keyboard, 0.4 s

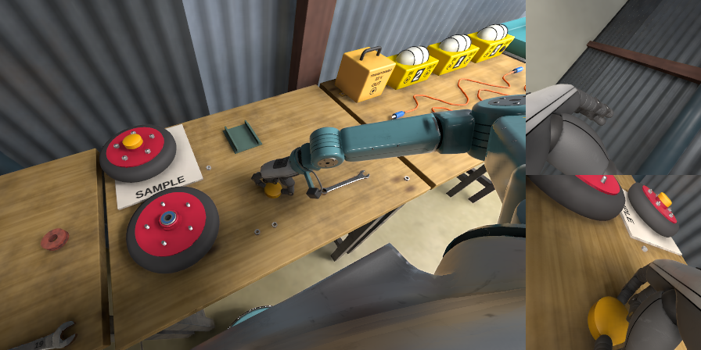R 31 531 333, 1 100 -1, -94 1 33, 27, tips 17 18 107, 16 77 107, 7 44 66. L -552 -97 72, -34 -2 94, 90 26 34, 96, tips 15 12 123, 21 -106 124, 4 -106 125. Base. Head -25 54. Camera 534, 0 81 59, 100 0 0

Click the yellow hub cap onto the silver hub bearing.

R> a28 r56 s13 i3 j4 x15 middle 0 1 -3
